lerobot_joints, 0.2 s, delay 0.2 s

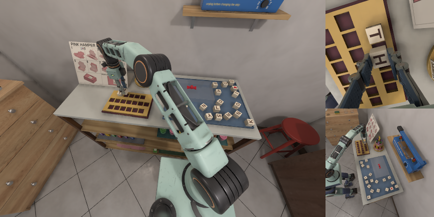R joints -38 60 19 44 -17 77 -36, 505 480 902, 0 0 -100, 100 -4 0, 33. Torso joints 304. Base. Camera -7 144 1430, 59 7 -81, 12 -99 0
{"j1.pos": -38.3, "j2.pos": 60.3, "j3.pos": 18.8, "j4.pos": 44.5, "j5.pos": -16.9, "j6.pos": 77.1, "j7.pos": -36.0, "grip.pos": 24, "t1.pos": 303.7, "forward.pos": 0.0, "left.pos": 0.0, "turn_left.pos": 0.0}

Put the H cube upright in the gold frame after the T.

{"j1.pos": -38.3, "j2.pos": 61.2, "j3.pos": 18.8, "j4.pos": 44.8, "j5.pos": -17.0, "j6.pos": 75.7, "j7.pos": -36.1, "grip.pos": 20, "t1.pos": 303.7, "forward.pos": -0.1, "left.pos": -0.2, "turn_left.pos": 0.0}
